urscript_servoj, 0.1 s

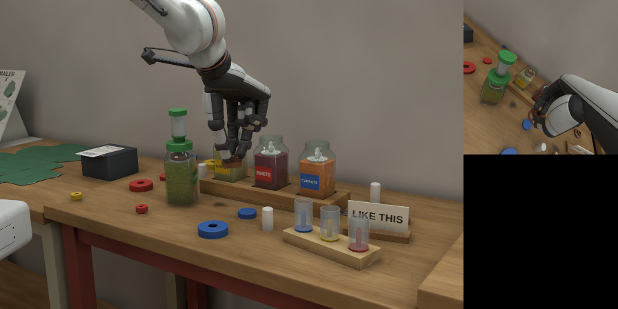R joints 59 11 118 46 38 -99, 440 -400 142, 5 -1 -100, 97 -24 5, 14, tips 21 50 176, 34 87 178, 8 84 177, -14 60 80, -31 59 72. Torso joints 517. Base. Camera -568 -695 393, 93 27 -24, 27 -96 -3
servoj([1.0280, 0.1987, 2.0604, 0.8110, 0.6707, -1.7293])
rq_move(228)
set_thumb([0.021, 0.050, 0.176])
set_index([0.034, 0.087, 0.178])
set_middle([0.008, 0.084, 0.177])
set_ring([-0.014, 0.060, 0.080])
set_little([-0.031, 0.059, 0.072])
set_torso([0.517])
set_base([0.000, 0.000, 0.0000])

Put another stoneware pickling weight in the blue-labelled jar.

servoj([1.0386, 0.2755, 1.8873, 0.6941, 0.7658, -1.6761])
rq_move(255)
set_thumb([0.022, 0.061, 0.173])
set_index([0.033, 0.077, 0.175])
set_middle([0.008, 0.078, 0.175])
set_ring([-0.014, 0.061, 0.079])
set_little([-0.030, 0.058, 0.073])
